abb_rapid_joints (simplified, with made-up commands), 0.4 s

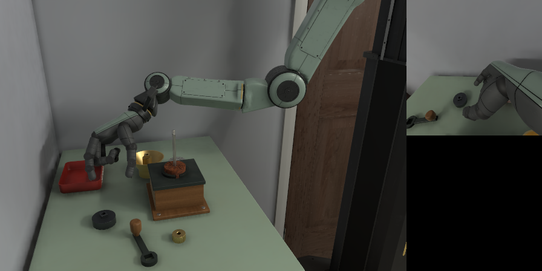R joints 19 18 77 42 -63 -2, 709 -23 97, 11 64 -76, 98 -19 -1, 45, tips 19 12 149, 19 100 150, 8 53 90, -13 49 79. Torso joints 726. Camera 704 761 504, -26 -89 -38, -96 28 0
MoveAbsJ [18.6,18.1,77.1,42.2,-62.6,-2.3], v10, fine, tool0;
g_MoveTo 45.4;
Set_thumb [19.4,12.0,149.0];
Set_index [19.3,100.2,150.2];
Set_middle [8.3,52.8,89.6];
Set_ring [-13.4,48.5,79.5];
Set_torso [726.3];

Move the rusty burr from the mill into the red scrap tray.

MoveAbsJ [23.5,8.8,99.9,36.6,-71.7,8.2], v300, fine, tool0;
g_MoveTo 45.5;
Set_thumb [19.4,12.1,149.0];
Set_index [19.6,100.7,150.2];
Set_middle [8.3,52.8,89.7];
Set_ring [-13.3,48.6,79.3];
